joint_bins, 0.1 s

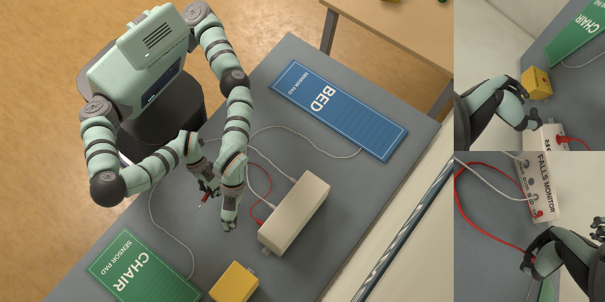R joints 128 62 -109 135 90 -100 121, 484 -175 864, 4 -40 -91, 99 10 0, 0, tips 14 31 90, 16 43 92, 5 38 53. L joints 120 2 -51 36 95 -82 14, 622 -206 987, 18 9 -98, -44 90 1, 14, tips 14 -21 90, 14 -59 91, 5 -36 62. Torso joints 123. Base. Camera 887 -441 2280, -29 27 -92, 77 63 -6

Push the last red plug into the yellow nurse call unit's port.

121 141 131 130 112 142 104 1 128 128 128 128 128 128 128 128 128 128 128 128 128 128 128 128 46 128 128 128 128 128 128 128 128 128 128 128 128 128
